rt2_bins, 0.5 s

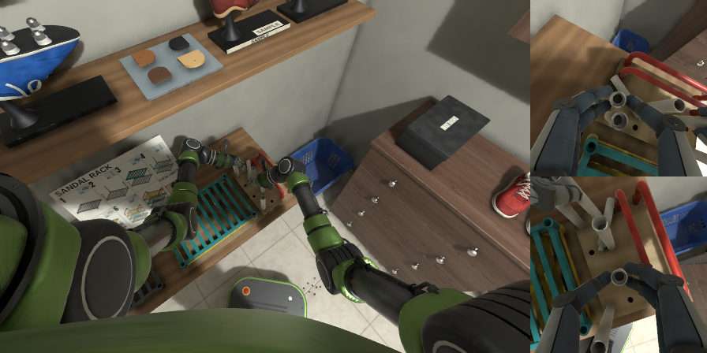R 555 89 119, 36 21 -91, 51 -86 0, 16, tips 0 -17 145, 12 16 147, -12 16 147. L 640 216 119, 50 -38 -77, -42 -89 17, 17, tips 0 18 145, 12 -17 146, -12 -17 146. Base. Camera 100 11 984, 48 7 -87, 15 -99 0

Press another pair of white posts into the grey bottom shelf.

0 128 129 127 128 128 128 255 128 156 111 128 104 116 128 104 116 128 128 127 128 128 128 255 128 99 110 128 152 116 128 152 117 128 128 128
